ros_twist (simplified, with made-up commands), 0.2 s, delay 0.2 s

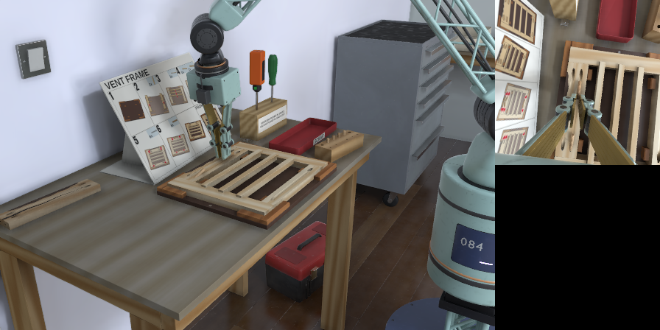R 342 -681 66, -15 0 -99, 0 100 0, 7. Camera 1458 133 627, -77 -50 -40, -54 84 -1

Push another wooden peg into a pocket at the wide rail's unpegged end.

twist: {linear: {x: -0.046, y: -0.001, z: -0.009}, angular: {x: -0.04, y: -0.11, z: 0.00}}
gripper: {position: 0.000}
